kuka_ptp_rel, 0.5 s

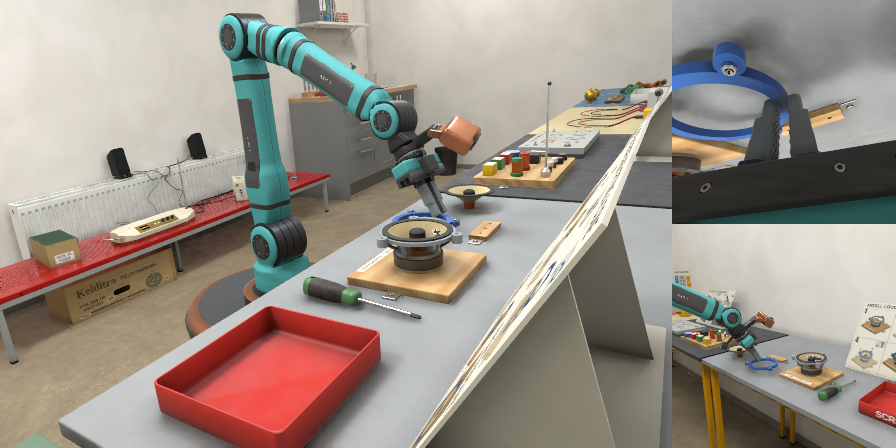R joints -12 -8 127 -6 30 10, 632 106 38, 52 6 -85, -10 99 1, 10. Camera 1368 -647 346, -80 53 -30, 57 82 -8

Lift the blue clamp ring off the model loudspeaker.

PTP_REL {A1 0.03, A2 0.58, A3 0.75, A4 -0.20, A5 -1.32, A6 0.21}
GRIP(0.0)
